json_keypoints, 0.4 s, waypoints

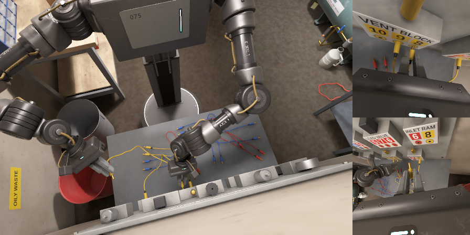R 535 -268 393, 54 41 -74, 33 -91 -26, 10. L 615 -41 158, 59 -17 -79, 0 -98 21, 10. Base. Camera 649 -33 1078, -33 4 -94, 22 97 -4
{"right": {"points": [470.0, -317.0, 480.9, 529.6, -254.4, 396.4, 539.6, -281.6, 388.6]}, "left": {"points": [545.0, -20.1, 253.5, 615.2, -55.4, 161.6, 615.3, -25.6, 155.2]}, "base": [0.0, 0.0, 0.000]}

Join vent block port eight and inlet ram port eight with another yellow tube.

{"right": {"points": [465.3, -317.5, 482.5, 526.8, -259.4, 396.9, 533.6, -277.7, 391.7]}, "left": {"points": [567.5, -17.4, 248.7, 641.4, -46.2, 158.0, 641.2, -26.4, 153.8]}, "base": [-0.4, 0.0, 0.000]}
